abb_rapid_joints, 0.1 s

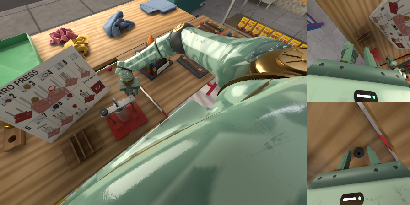R joints 77 26 -112 74 -118 67 -114, 493 -178 5, 0 0 -100, -50 -87 0, 49. L joints 138 60 -124 118 141 -102 125, 398 295 353, -1 0 -100, 67 -74 0, 33. Torso joints 368. Base. Head -39 62. Camera 106 -40 613, 36 -30 -88, -63 -78 0
T_ROB_R: MoveAbsJ [77.1,26.2,-111.7,74.2,-118.5,67.4,-114.2], vmax, fine, tool0;
T_ROB_R: g_MoveTo 48.9;
T_ROB_L: MoveAbsJ [137.8,60.4,-124.3,118.4,140.8,-101.7,124.8], vmax, fine, tool0;
T_ROB_L: g_MoveTo 33.4;
Set_torso [367.6];
Set_base [0.0,0.0,0.0];
Set_head [-39.1,62.1];

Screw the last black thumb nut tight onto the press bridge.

T_ROB_R: MoveAbsJ [76.8,26.2,-111.7,74.1,-118.6,67.1,-114.0], vmax, fine, tool0;
Set_base [-0.2,0.1,0.0];
